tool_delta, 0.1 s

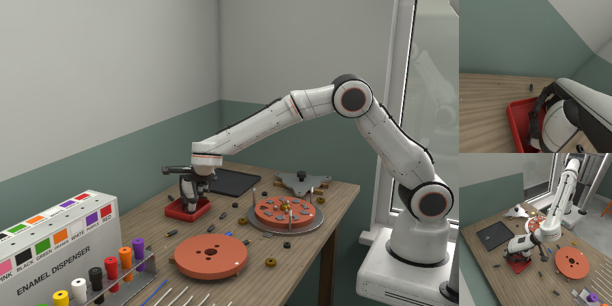R -144 638 1288, -10 99 8, -23 -10 97, 7, tips 24 47 155, 28 86 157, 9 64 89, -14 61 79, -32 60 72. Base. Camera 648, 0 33 95, 100 1 0

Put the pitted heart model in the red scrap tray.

R500500501500500500493t501506497i499494497m500500501r500500500l501500500 B500500500
